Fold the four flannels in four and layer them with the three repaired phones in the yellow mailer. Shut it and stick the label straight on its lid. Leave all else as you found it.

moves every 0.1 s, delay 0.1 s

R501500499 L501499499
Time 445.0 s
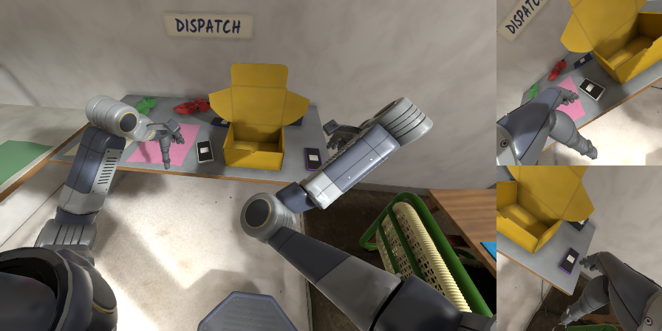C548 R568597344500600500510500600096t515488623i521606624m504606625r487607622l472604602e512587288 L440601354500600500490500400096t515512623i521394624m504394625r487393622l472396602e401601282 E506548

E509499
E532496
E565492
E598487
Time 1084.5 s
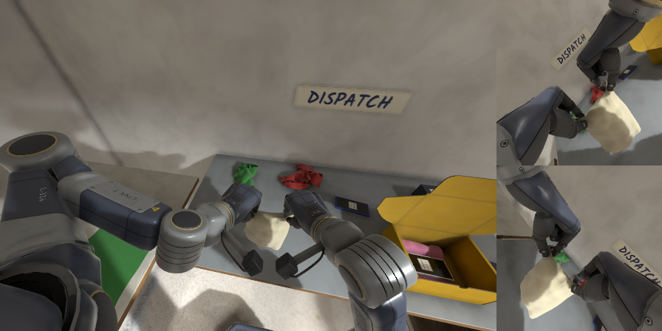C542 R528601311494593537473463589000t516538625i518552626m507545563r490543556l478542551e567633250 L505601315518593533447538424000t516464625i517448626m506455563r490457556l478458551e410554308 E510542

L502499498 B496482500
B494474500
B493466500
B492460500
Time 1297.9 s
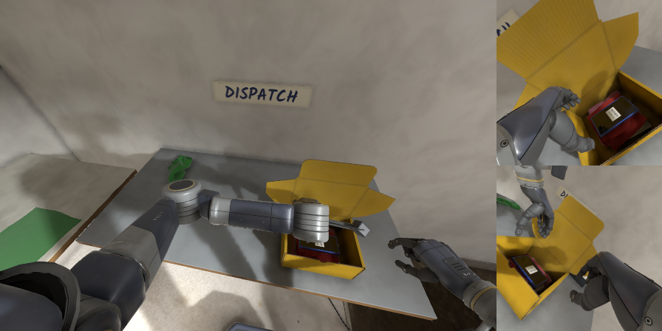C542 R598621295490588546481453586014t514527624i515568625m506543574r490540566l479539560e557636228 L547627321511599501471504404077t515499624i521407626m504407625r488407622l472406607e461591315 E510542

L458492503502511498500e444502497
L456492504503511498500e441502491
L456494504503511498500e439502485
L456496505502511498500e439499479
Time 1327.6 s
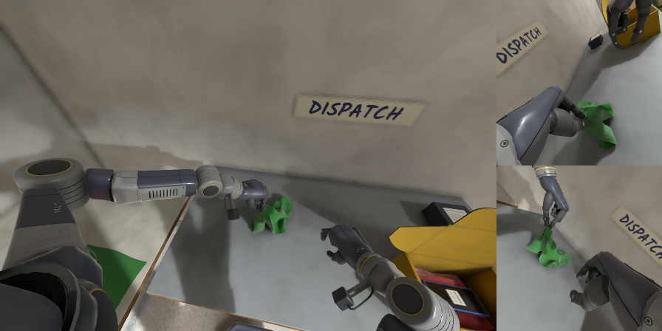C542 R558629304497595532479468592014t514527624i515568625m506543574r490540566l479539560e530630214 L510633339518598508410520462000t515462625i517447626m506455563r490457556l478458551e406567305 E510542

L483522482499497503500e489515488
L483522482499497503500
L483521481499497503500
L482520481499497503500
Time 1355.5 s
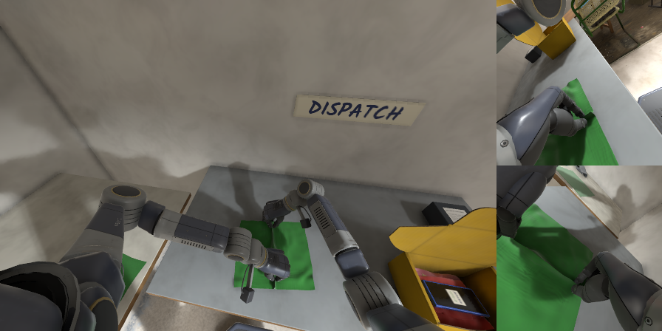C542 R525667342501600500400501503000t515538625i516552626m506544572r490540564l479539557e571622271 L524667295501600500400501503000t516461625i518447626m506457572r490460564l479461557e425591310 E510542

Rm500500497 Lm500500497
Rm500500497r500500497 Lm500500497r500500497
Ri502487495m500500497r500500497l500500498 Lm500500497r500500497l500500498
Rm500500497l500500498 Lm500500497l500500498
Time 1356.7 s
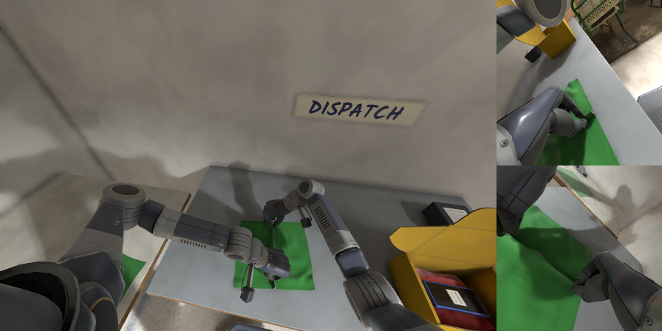C543 R525666341501600500400501503000t515538625i516552626m506545563r490542557l478541551e571622271 L523665294500600500400500502000t515461625i516447626m506455563r490459557l478459551e425590310 E510542

R499479499500500501500r500502499 L501479499r499499499
R499477499e505494506 L500478499r499499499
R499476501500501500500 L498477501500501500500
R498476502 L497476502500502500500
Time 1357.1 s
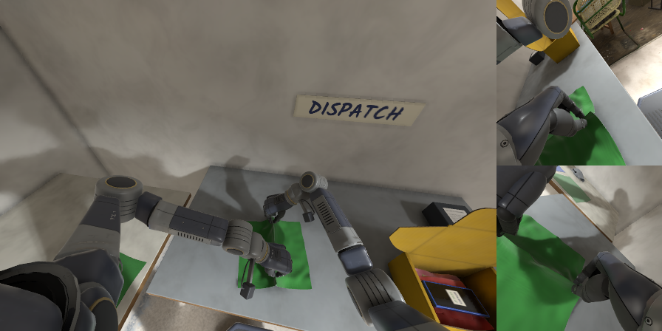C543 R525656341500600500400500503000t515538625i516552626m506545563r490543556l478542551e572621272 L523656295500600500400500503000t515461625i516447626m506455563r490458556l478459551e424585312 E510542

R496476502500501500500 L496476503500502500500
R496475504500502500500 L494476504500502501500
R496477505500502500500 L492477504
R496479505500502500500 L492479505500502500500e491479500
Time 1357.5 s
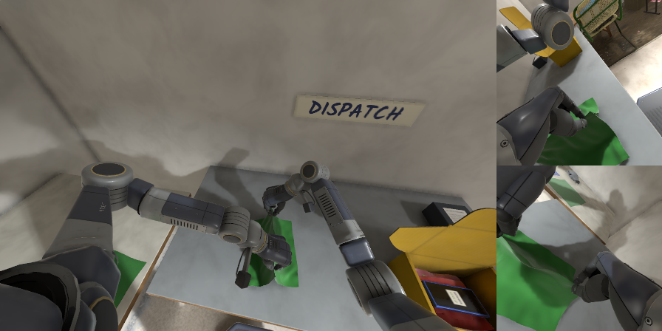C543 R524646343500600500400500506000t515538625i516552626m506545563r490543556l478542551e572618276 L521646297499600500400499506000t515461625i516447626m506455563r490457556l478458551e422576313 E510542

R495481505500502500500 L492481505e491479499
R494482506500502500500 L490483506500502500500
R492484507500502500500 L489485507500503500500
R490485508500502500500 L487486508
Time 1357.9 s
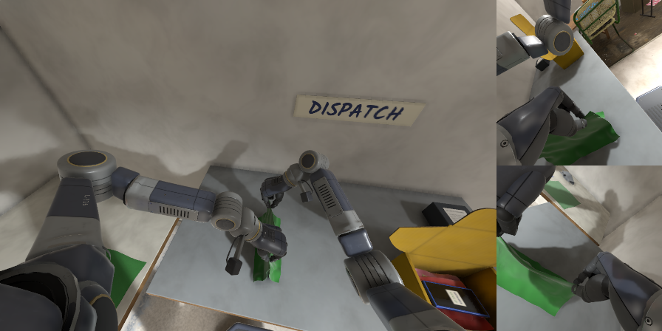C543 R521638346500600500400500509000t515538625i516552626m506545563r490543556l478542551e572614280 L517638300500600500400500509000t515461625i516447626m506455563r490457556l478458551e417567313 E510542

R488486509500503500500 L485486509500502500500
R487487509 L484486510500503500500
R487487510501502500500 L483488510
R486488510501503500500 L482489511500502501500
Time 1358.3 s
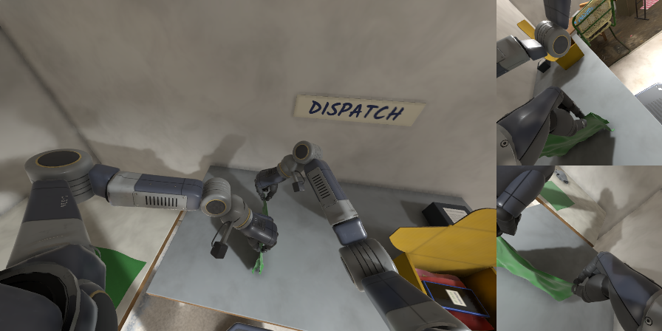C543 R515631351501600500401501513000t515538625i516552626m506545563r490543556l478542551e568608286 L509631305500600500401500513000t515461625i516447626m506455563r490457556l478458551e408564307 E510542

R486491509 L483491511500502501500e484498489
R488493509500502501500 L484493509500502500500e486499489
R491495507 L488495507
R494496504501501500500 L492497505500501500500
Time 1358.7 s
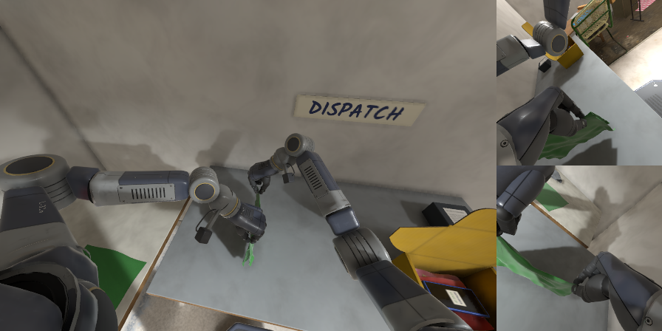C543 R510628355500600499401500515000t515538625i516552626m506545563r490543556l478542551e566605289 L503628309500600500401500515000t515461625i516447626m506455563r490457556l478458551e403563303 E510542

R497498501
hold
R501499499500500500500
hold
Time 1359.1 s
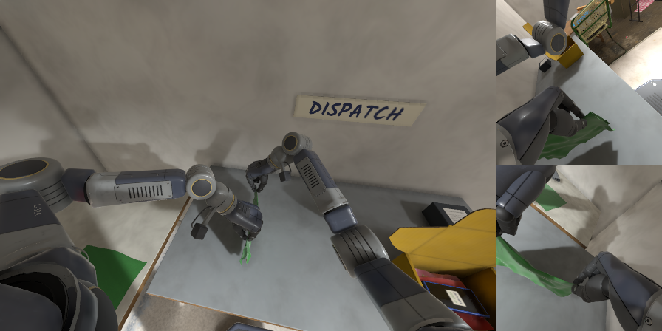C543 R509628356500600500401500516000t515538625i516552626m506545563r490543556l478542551e564604290 L501628310500600500401500516000t515461625i516447626m506455563r490457556l478458551e401564301 E510542

L500499499
hold
hold
hold
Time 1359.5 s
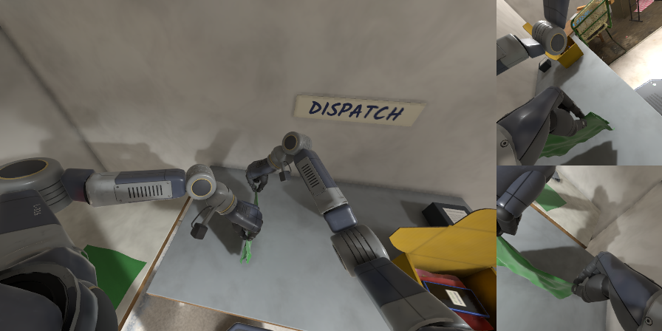C543 R509628356500600500401500516000t515538625i516552626m506545563r490543556l478542551e564604290 L501628310500600500401500516000t515461625i516447626m506455563r490457556l478458551e401564301 E510542

hold
hold
hold
hold
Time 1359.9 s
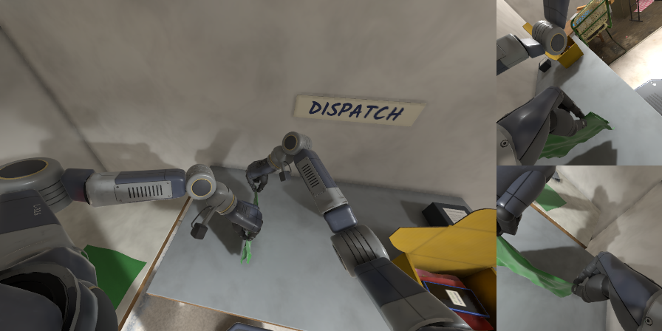C543 R509628356500600500401500516000t515538625i516552626m506545563r490543556l478542551e564604290 L501628310500600500401500516000t515461625i516447626m506455563r490457556l478458551e401564301 E510542

hold
R500503499 L500503499
R499506499 L499506499
R499509499 L499509499
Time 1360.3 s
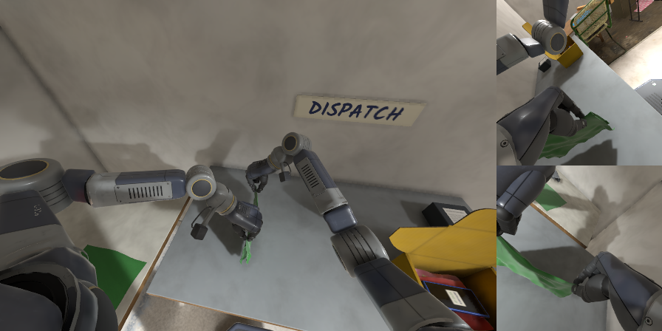C543 R508629356500600500401500516000t515538625i516552626m506545563r490543556l478542551e564604290 L501629310500600500401500516000t515461625i516447626m506455563r490457556l478458551e401565301 E510542

R499510499 L499511499
R500512498 L500512499500500501500
R502513498500500501500 L502512499
R508512497500500502500 L508512497501500502500e512501510
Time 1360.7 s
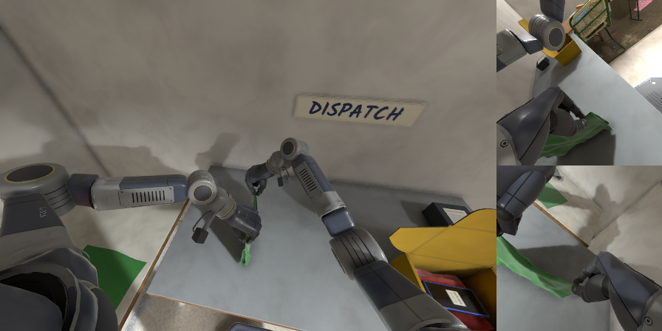C543 R508634356500600500401500516000t515538625i516552626m506545563r490543556l478542551e564606289 L501634310499600500401499516000t515461625i516447626m506455563r490457556l478458551e401567301 E510542

R513511497501500503500 L513512496501500503500e518498515
R518511496501500503500 L517511496501500503500e520499516
R519510496501500503500 L519510496501500503500e522502516
R518511496500500503500 L518511496501500503500e523503515
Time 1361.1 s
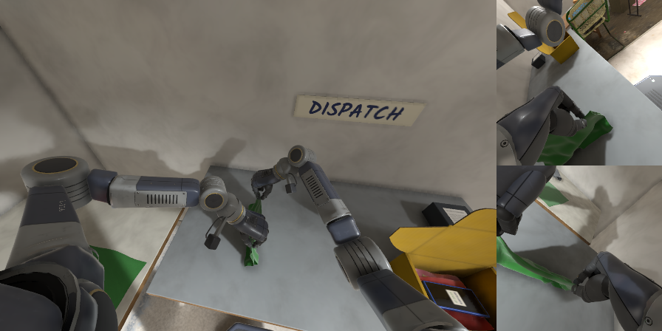C543 R514639355496600501401496516000t515538625i516552626m506545563r490543556l478542551e566610285 L506639309495600501401495516000t515461625i516447626m506455563r490457556l478458551e408567306 E510542

R516511496500500503500 L516511496500500502500e522502513
R515511496501500503500 L515511496500500502500
R515511496501500503500 L515511496501500503500
R515511496500500502500 L515511496501500503500
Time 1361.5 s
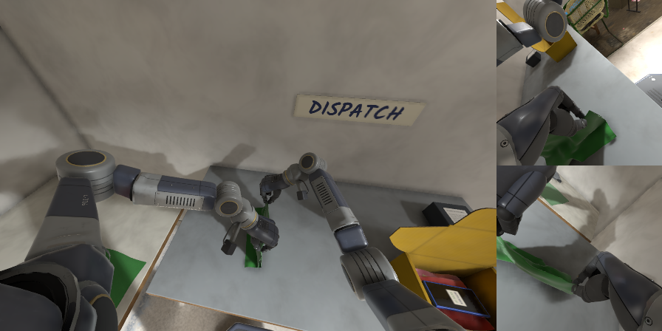C543 R521644354491600502402491516000t515538625i516552626m506545563r490543556l478542551e570613281 L513644308491600501402491516000t515461625i516447626m506455563r490457556l478458551e417567312 E510542

R515511496500500502500 L515512496501500502500
R515512496500500502500 L515512497501500502500
R515512496501500502500 L514512496501500502500
R514512496501500502500 L514512496501500502500
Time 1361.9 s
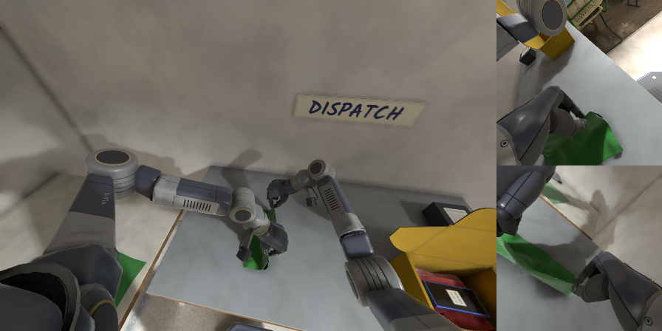C543 R527649353488599502402488516000t515538625i516552626m506545563r490543556l478542551e572616278 L519649307487599502402487516000t515461625i516447626m506455563r490457556l478458551e427569316 E510542

R514512496500500502500 L514512496e521505505
R514512497500500502500 L514512497500500502500
R514512497 L514512497
R515511496500500502500 L515511496501500502500
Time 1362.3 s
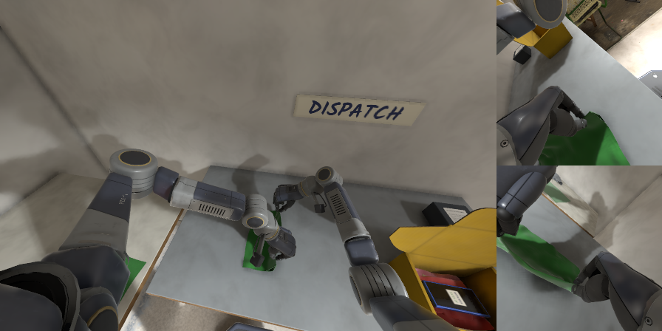C543 R533655352485599502402485516000t515538625i516552626m506545563r490543556l478542551e573618275 L526655306484599502403484516000t515461625i516447626m506455563r490457556l478458551e436572319 E510542

R515510496501500502500 L515511496
R515510496501500501500 L515511496500500501500
R515510496500500501500 L514510497500500501500
R514510496500500501500 L514509497501500501500
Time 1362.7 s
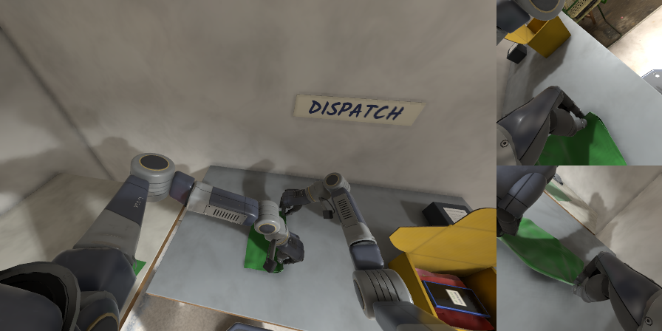C543 R540660351483598503403482516000t515538625i516552626m506545563r490543556l478542551e575619273 L532660305482598503403482516000t515461625i516447626m506455563r490457556l478458551e444575320 E510542

R513509497500500501500 L513508497501500501500
R511507497500500501500 L512507496
R510505497500500501500 L510506497500500501500e515503499
R508504497 L508504498e512499500
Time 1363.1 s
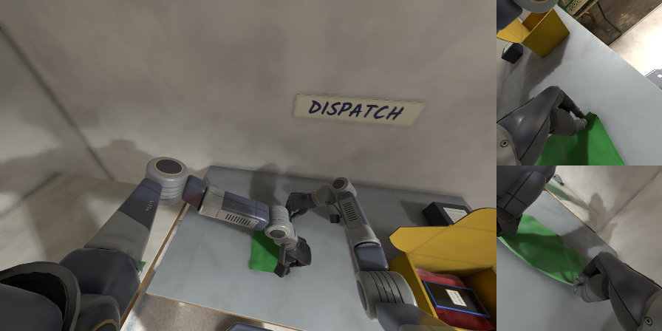C543 R546664350480598503403480516000t515538625i516552626m506545563r490543556l478542551e577619272 L538664304480598503403479516000t515461625i516447626m506455563r490457556l478458551e453579319 E510542

R505502498501500501500 L505502498e508499500
R502500499 L502501498e503503499
R500500499500500500500 L500500499501500500500
hold
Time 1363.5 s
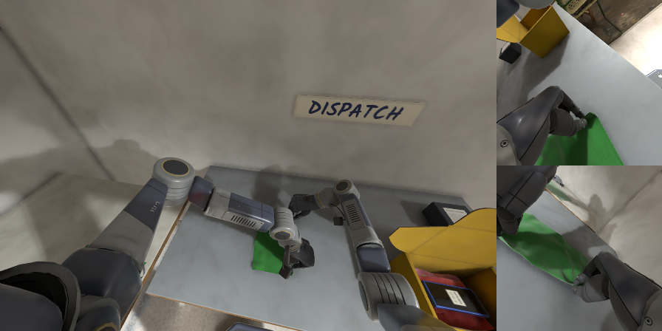C543 R547665350479598504403479516000t515538625i516552626m506545563r490543556l478542551e577619271 L540665303479598503403479516000t515461625i516447626m506455563r490457556l478458551e455579319 E510542

hold
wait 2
R499498499
R498498499 L498499499
hold
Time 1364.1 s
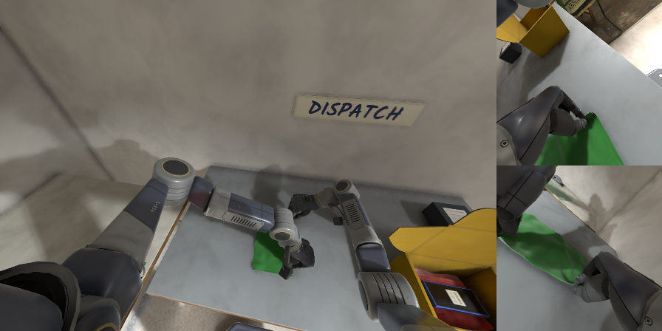C543 R547665350480598503403479516000t515538625i516552626m506545563r490543556l478542551e577619272 L540665303479598504403479516000t515461625i516447626m506455563r490457556l478458551e455579319 E510542

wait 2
Rt501514495i502487495 L500500499t501487496
R500500499500500499500t501507497i501494498m500499503r500499502l500499501 L500501499t501494498i501506498m500501503r500501502l500501501
R500501499500500498500t500494499i499508500m500499506r500497506l501499502 L500501499499500499500t500507499i499492500m500502507r500502506l501501503
R500501499500500498500t500485500i499518500m500499510r500497508l501498507 L500502499499500498500t500515499i498480500m500501507r501503507l501502507
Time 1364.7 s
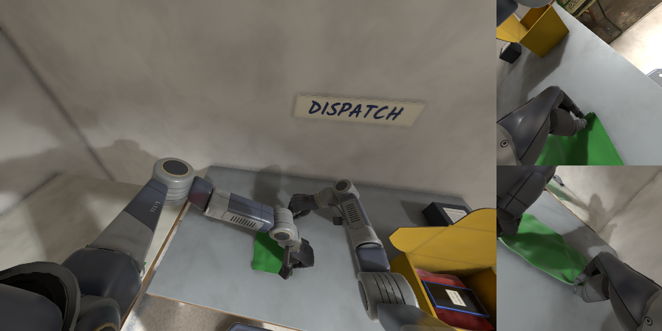C543 R547665349480598503403480516000t515538625i516552626m506545563r490543556l478542551e577619272 L540665303479598504403479516000t515461625i516447626m506455563r490458556l478459551e455579319 E510542

R501501498500500498500t500484500i499520499m500500509r500498507 L501502499500500498500t500517500i499481499m500500506r500501507l501501505
R501502498500500498500t500488500i499515500m500498504l500499505 L501502499500500498500i499487499m500499504l500501503
R503501498499500497500t500495500i499505500m500500502r500500502l500499502 L502501498500500497500t500505500m500500502r500499503l500500502
R504500499499500497500t500499500r500500502l500500501 L504500498500500496500m500500502r500500502
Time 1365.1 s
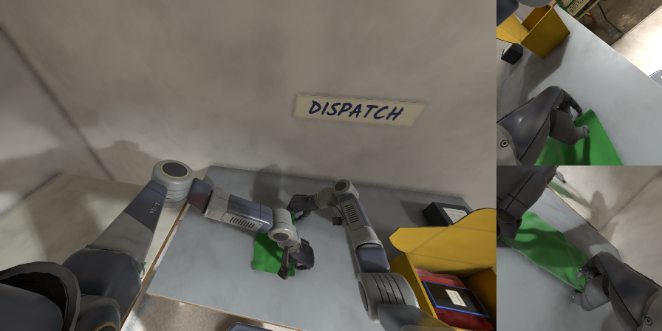C543 R548666349483599503403483516019t515523625i515571625m506543573r490540564l479540558e577619271 L540666303482598503403482516019t515477625i515429625m506456571r490460564l479461557e454580319 E510542

R506499498500500497500l500500501 L506500498499500496500m500500502l500500502
R507499497499500496500 L508499498499500496500
R509500497499500495500 L509499498499500496500m500500501
R510499498500500495500 L509499497499500496500
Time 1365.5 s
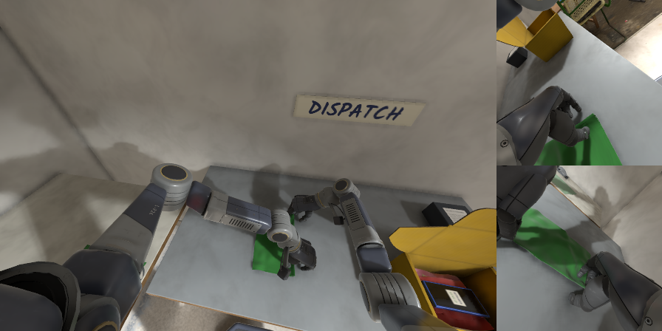C543 R551666349488599502402488516020t515522625i515572626m506543574r490540566l478539559e578619271 L543666303488599502402488516020t515478624i515428625m506456574r490460566l478461559e453583318 E510542

R508498498500500496500 L508499497500500496500
R506498498499500496500 L506498498500500496500
R504494498499500497500e506497502 L503494498499500496500
R502488498500500498500 L502489499e497495502
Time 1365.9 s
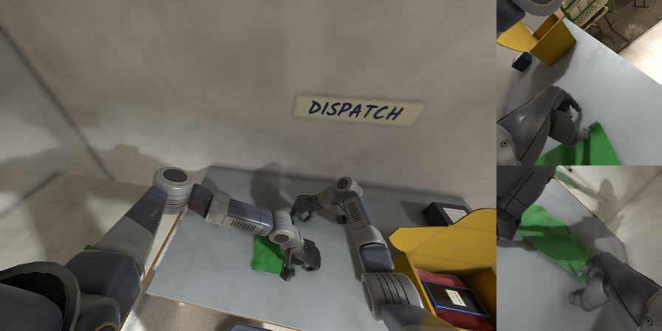C543 R555666348495600501401495516020t515522625i515572626m506543574r490540566l478539559e580618271 L547666302494600501401494516020t515478624i515428625m506456574r490460566l478461559e453585318 E510542

R501484499500500498500 L501485499500499498500e498491503
R500484499499501498500 L500484498500498498500
R499486498499505499500 L496486500499494498500
R498487496498509500500 L491488501499489499500
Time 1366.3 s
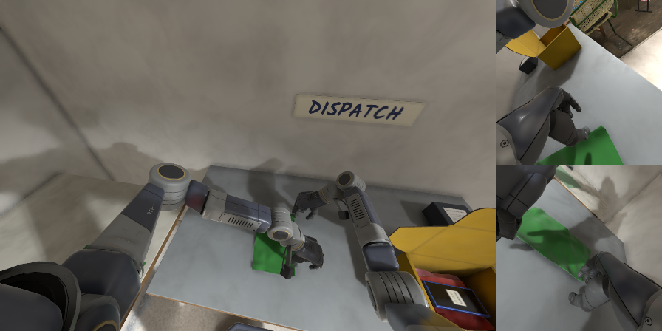C543 R556660348498600500401498517020t515522625i515572626m506543574r490540566l478539559e581617272 L548660302497600500401497515020t515478624i515428625m506456574r490460566l478461559e452582319 E510542

R497488494498511500500 L485488502499486499500
R497488493498512500500 L480489503499486499500
R496490491498512500500 L476490504498486499500e472499497
R495491490498511500500 L473491505498486500500
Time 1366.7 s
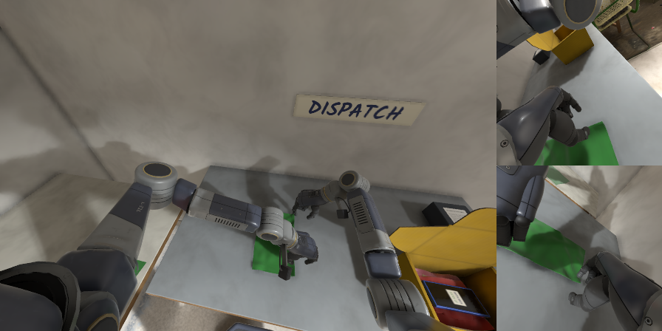C543 R555655346498600498405499532020t515522625i515572626m506543574r490540566l478539559e581620268 L542655303499600498400499496020t515478624i515428625m506456574r490460566l478461559e443581318 E510542

R495492489498511500500 L473492505499486500500
R494494488498511500500 L474494505499486500500
R494496488497513501500 L476497505498485499500
R494498487497514502500 L478499504498484499500
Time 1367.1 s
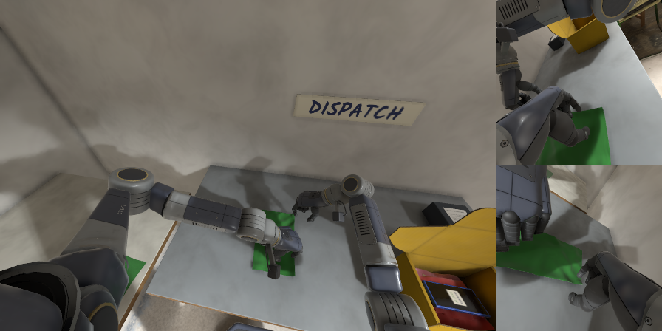C543 R553652341497600495412500548020t515522625i515572626m506543574r490540566l478539559e579625262 L531652306501600496403500475020t515478624i515428625m506456574r490460566l478461559e430583315 E510542

R493499484498516502500 L478499504498484499500
R492500482498517502500 L477499505497483499500
R490500480497517503500 L477500505497482498500e476511481
R489500479497518503500 L478500505498482498500e479512480
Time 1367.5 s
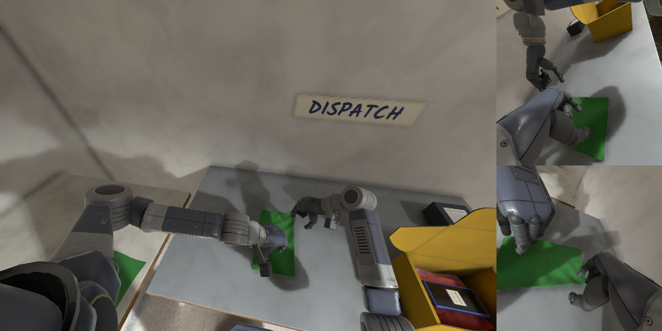C543 R549651334492599492428499570020t515522625i515572626m506543574r490540566l478539559e573631250 L520651309505600492415501448020t515478624i515428625m506456574r490460566l478461559e415591305 E510542

R489500478497518503500 L481500505498483499500
R489499478498517503500 L485499504497483498500
R489499479498516503500 L490500503497484498500
R490500480498514503500 L494501502498486499500
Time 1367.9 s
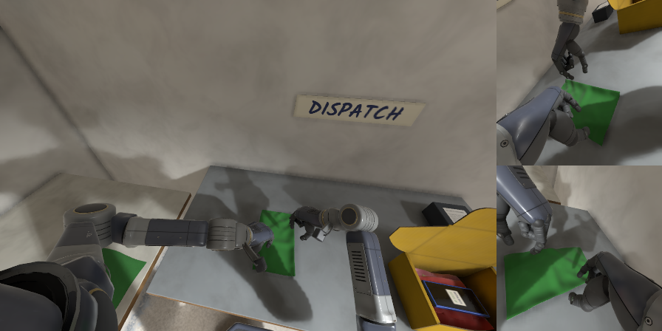C542 R545651325485598492450499587020t515522625i515571626m506543574r490540566l478539559e564635237 L513651311511599490432501427020t515478624i515428625m506456574r490460566l478461559e409598296 E510542

R490501481499512502500 L497501501499489499500
R491502482499511502500 L499501501499491499500
R491503483499509502500 L500502501499491499500
R492504484499508502500 L499503501500492499500
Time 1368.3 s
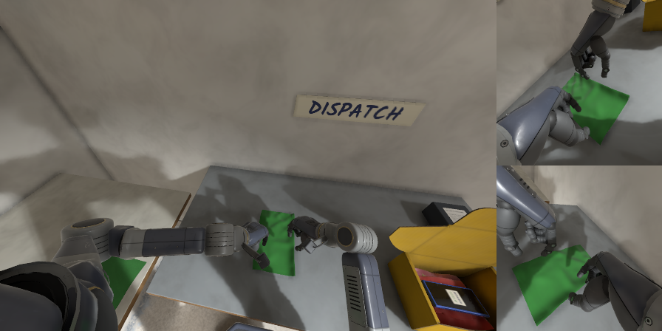C542 R541652318480598493465500594020t515522625i515571626m506543574r490540566l478539559e559636229 L511652312514598490443500418020t515478624i515428625m506456574r490460566l478461559e410602293 E510542

R492504485499508502500 L499504500500493499500
R493503486499507501500 L500504500499494499500
R495503488500506501500 L500503500499495499500
R496503490500505501500 L500502500500495499500
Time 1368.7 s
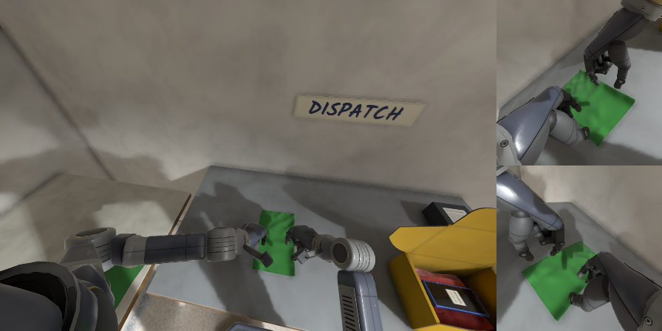C542 R537654312477597494477500597020t515522625i515571626m506543574r490540566l478539559e553636220 L511654313517598491453500412020t515478624i515428625m506456574r490460566l478461559e411607290 E510542

R497502493500504501500 L500502499500496500500
R497501494500503501500 L500502499500498500500
hold
L500500499500499500500
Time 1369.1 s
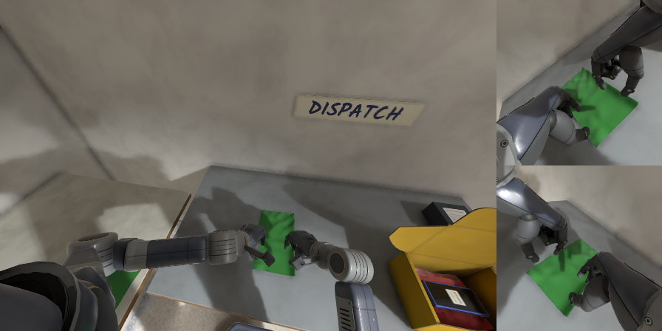C542 R536655309475597496483500599020t515522625i515571626m506543574r490540566l478539559e549635214 L511655313518598491458500409020t515478624i515428625m506456574r490460566l478461559e412609288 E510542

Le500498502
hold
hold
hold
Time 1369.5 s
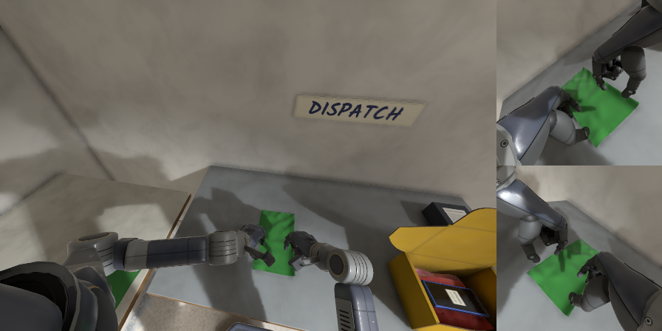C542 R535655308475597496483500599020t515522625i515571626m506543574r490540566l478539559e549634214 L511655313519598491459500409020t515478624i515428625m506456574r490460566l478461559e412609288 E510542

hold
R500500499
R501500499
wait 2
R500500499
hold
R500502499 L501501499
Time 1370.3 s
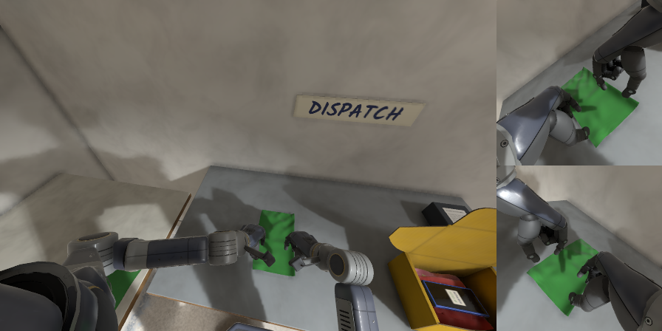C542 R536655308475597496483500599020t515522625i515571626m506543574r490540566l478539559e549634214 L511655313518598491459500409020t515478624i515428625m506456574r490460566l478461559e412609288 E510542

R500505498 L502505499
R500509497499500500500 L502509498
R500512497 L503512498499500500500
R500513497 L503513498
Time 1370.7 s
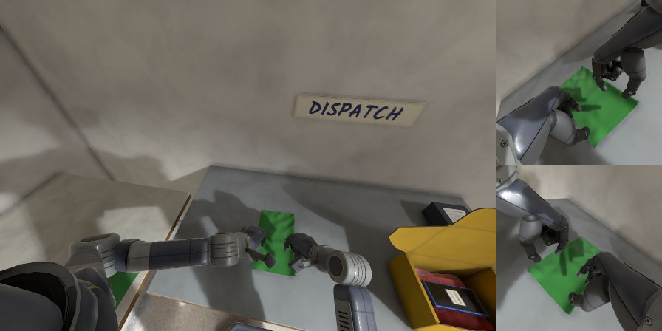C542 R536658308475597495483501599020t515522625i515571626m506543574r490540566l478539559e548634213 L512658313518598491459500409020t515478624i515428625m506456574r490460566l478461559e412610288 E510542

R499513498 L502513498499500500500
R500513498 L502513499499500500500
R500513498 L502513499
R500512498 L502512499
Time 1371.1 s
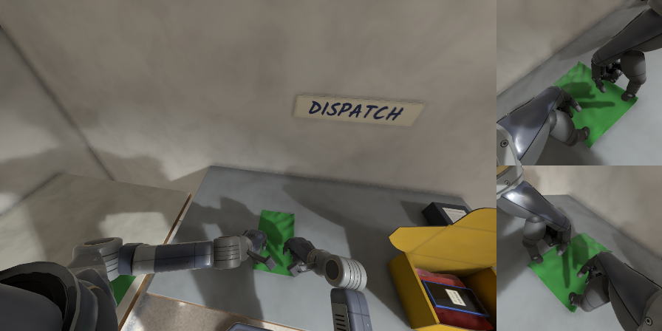C542 R536664307475597495483501599020t515522625i515571626m506543574r490540566l478539559e547633210 L513664312518598489459498409020t515478624i515428625m506456574r490460566l478461559e413612287 E510542

R500510499 L501510499
R500507499 L500506499
R500503499499500500500 L500503499500500500500t500499500
Lt501494499i501504500m500500499r500500499
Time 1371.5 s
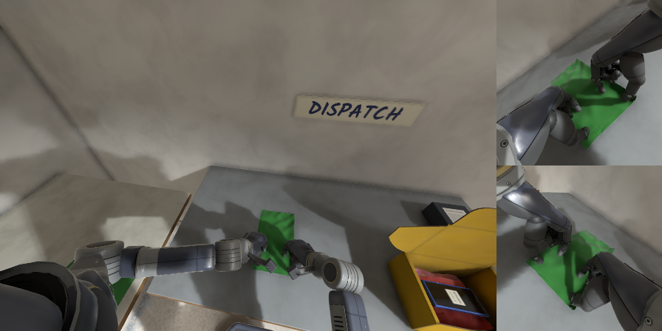C542 R536667308474597495484501599020t515522625i515571626m506543574r490540566l478539559e546633210 L513668313519598490459498409020t515478624i515428625m506456574r490460566l478461559e414613286 E510542

Lt501490498i501509499m500500497r500500497l501500497
Lt501490498
Ri500501500 L500502499m500500497r500500497
Lt500498500i500503500m500500497r500500497l501499498
